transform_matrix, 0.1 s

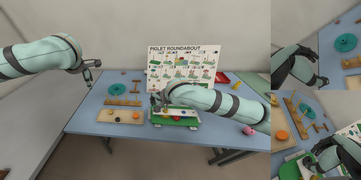R 545 -6 81, -1 2 -100, 86 51 0, 26, tips 12 20 104, 20 58 106, 5 59 106. L 534 300 209, 0 0 -100, -84 -54 0, 50, tips 12 -8 105, 20 -71 105, 5 -71 105. Base. Head 11 26. Camera 229 18 469, 73 17 -67, 18 -98 -5
right matrix: -0.513 0.858 -0.009 0.545 0.858 0.513 0.016 -0.006 0.018 0.001 -1.000 0.081; gripper: 0.026; thumb: 0.012 0.020 0.104; index: 0.020 0.058 0.106; middle: 0.005 0.059 0.106
left matrix: 0.542 -0.841 -0.005 0.534 -0.841 -0.542 -0.002 0.300 -0.001 0.005 -1.000 0.209; gripper: 0.050; thumb: 0.012 -0.008 0.105; index: 0.020 -0.071 0.105; middle: 0.005 -0.071 0.105
base: 0.000 0.000 0.000
head: 0.189 0.457

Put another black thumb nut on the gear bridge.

right matrix: -0.614 0.789 -0.011 0.537 0.789 0.614 0.014 0.019 0.018 0.000 -1.000 0.088; gripper: 0.035; thumb: 0.012 0.016 0.104; index: 0.020 0.064 0.106; middle: 0.005 0.063 0.105
left matrix: 0.542 -0.841 -0.005 0.534 -0.841 -0.542 -0.003 0.300 0.000 0.006 -1.000 0.209; index: 0.020 -0.070 0.105; middle: 0.005 -0.070 0.105
